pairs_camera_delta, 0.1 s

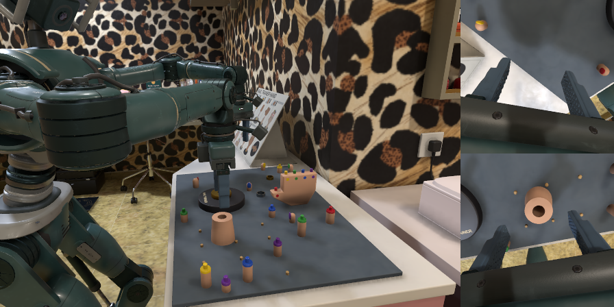R -19 85 649, 3 96 29, 16 28 -95, 78. L 22 -45 1010, 3 96 29, -78 20 -60, 69. Base. Camera 386, -3 -96 -29

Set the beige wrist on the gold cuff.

R: position x=+0 y=+27 z=+7 rotation rx=+0.2 ry=+0.1 rz=-0.2 grip=-17 | L: position x=+0 y=+0 z=+0
